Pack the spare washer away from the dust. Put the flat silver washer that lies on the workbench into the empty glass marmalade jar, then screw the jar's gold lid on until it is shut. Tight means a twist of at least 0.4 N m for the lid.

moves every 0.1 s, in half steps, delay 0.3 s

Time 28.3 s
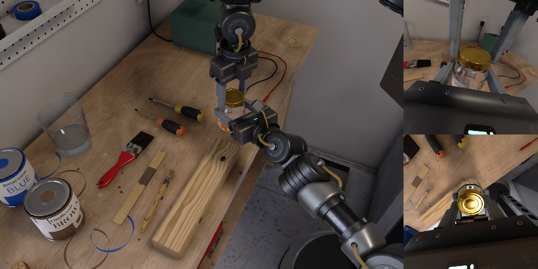C548 R515648415500600499580501560059e523557471 L513656418448518584585500552071e578649303

R500498500500606500500
R500498500500602500500
R500498500498586501500e503500503
R500498500498574501500
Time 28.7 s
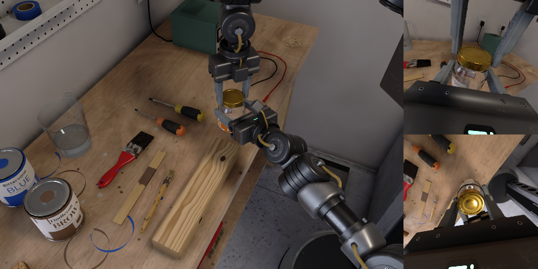C548 R515648415500600499597500524059e523557471 L513656418449518584585500552071e578649303

R499498498498570501500
R500498500500492500500 L500500500500500500500
R500498500
L503500500
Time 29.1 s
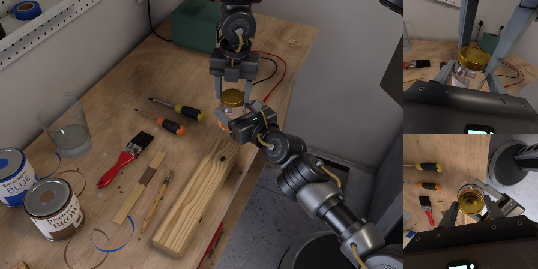C548 R515648415500600499594500466059e523557471 L513656418450518585586500551071e577648303

hold
hold
R502498499500512500500
R502498499500526500500
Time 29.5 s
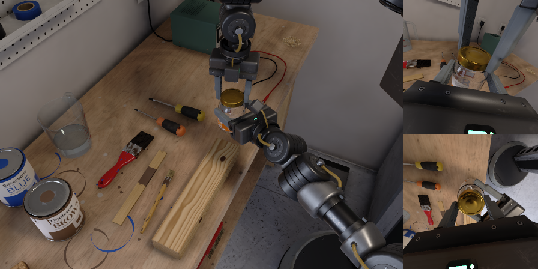C548 R515648415500600499598500478059e523557472 L513656418449518584585500552070e578649303

R500498500500536500500e500494497
R500498500500534500500
R500498500500526500500
hold
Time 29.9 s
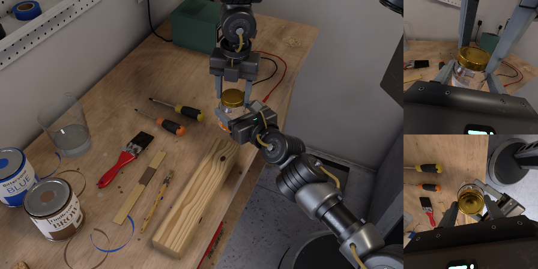C548 R515648415500600499595500468060e523557471 L513656418452518586587500549070e576648302

hold
hold
L497500500500490500526
hold
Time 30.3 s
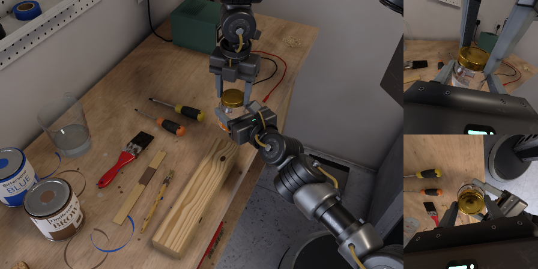C548 R515648415500600499592500462060e523557471 L514656418454518587588500547070e576647302

R500498500500510500500
R502498499
hold
R502498499500498500500 L502498499
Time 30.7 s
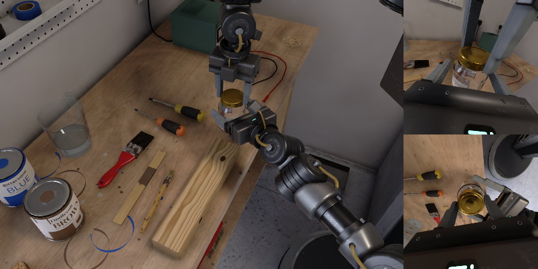C548 R515648415500600499590500457060e523557471 L513656418451518585587500550095e576647302

L507496489
L518494472
R499498508 L529490450500500500503
R495498522 L540486433
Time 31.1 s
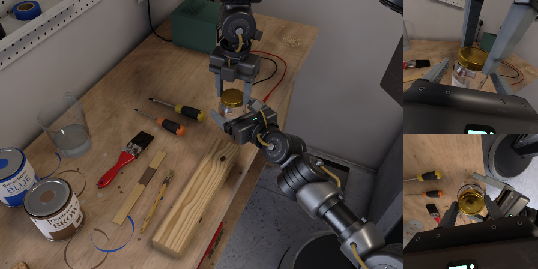C548 R515648415500600499590499457060e523557471 L513656418450518585586500551096e577648302

R489498543500504500500 L545484423
R485498560501512502500 L547484422
R484498574501524502500 L542484431
R481498581501534502500 L533488446
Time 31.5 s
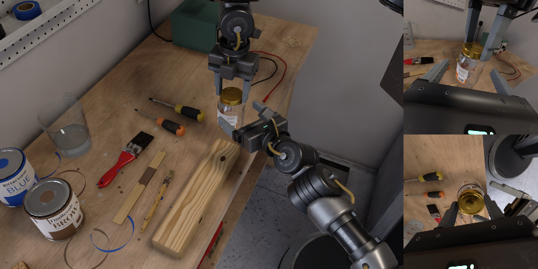C548 R514648418500600499590499457060e524557473 L519654408450518585586500551099e580650294

R480500585500540500500 L521492466
R478500586500542500500e551516551 L510496484
R478500583500542500500
R478498583501544502500
